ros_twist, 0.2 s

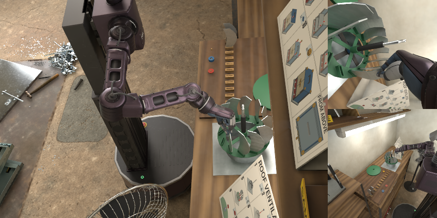R 422 -495 202, 11 -53 -84, 99 5 9, 0, tips 12 35 105, 14 45 106, 5 37 54, -8 35 48, -18 35 44. Base. Camera 379 -1284 1356, -13 62 -77, 98 -2 -18

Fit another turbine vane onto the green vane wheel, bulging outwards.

twist: {linear: {x: 0.030, y: -0.008, z: 0.002}, angular: {x: 0.00, y: 0.00, z: 0.20}}
gripper: {position: 0.000}
thumb: {thumb_x: 0.000, thumb_y: 0.000, thumb_z: 0.000}
index: {index_x: 0.000, index_y: 0.000, index_z: 0.000}
middle: {middle_x: 0.000, middle_y: 0.000, middle_z: 0.000}
ring: {ring_x: 0.000, ring_y: 0.000, ring_z: 0.000}
little: {little_x: 0.000, little_y: 0.000, little_z: 0.000}
cmd_vel: {linear: {x: 0.000, y: 0.000}, angular: {z: 0.00}}
